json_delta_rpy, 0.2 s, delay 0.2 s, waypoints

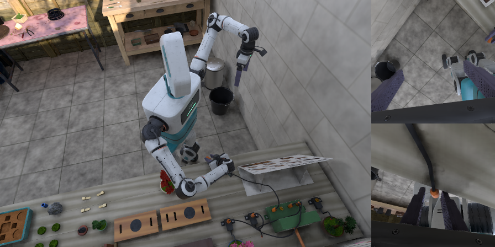R 291 -43 5, -58 31 -76, -48 -88 1, 34. L 308 314 442, 0 0 -100, 0 -100 0, 128. Base. Camera 495 -592 1273, -31 47 -83, 87 48 -6

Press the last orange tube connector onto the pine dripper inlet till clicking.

{"right": {"position": {"x": 0.4, "y": -0.3, "z": -0.4}, "rotation": {"roll": 0.4, "pitch": -0.2, "yaw": 0.1}, "grip": 0.00}, "base": {"forward": -0.1, "left": 0.0, "turn_left": 0.0}}
